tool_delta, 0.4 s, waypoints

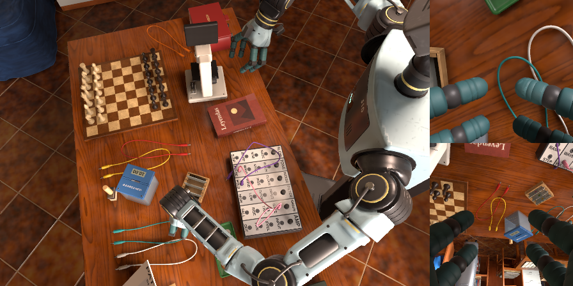R 66 727 626, -39 90 -20, 46 0 -89, 48, tips 18 -32 131, 19 32 131, -19 32 131, -19 -32 131. L -118 1005 210, 0 100 0, -28 0 -96, 20, tips 19 18 109, 19 -18 109, -19 -18 109, -19 18 109. Base. Camera 1874, -2 90 44, 100 2 0

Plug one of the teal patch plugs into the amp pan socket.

R500500500500500500501t500500500i500500500m500501500r500500500 L476499588501500505499t500500500i500500501m500500500r500500500 B500500500
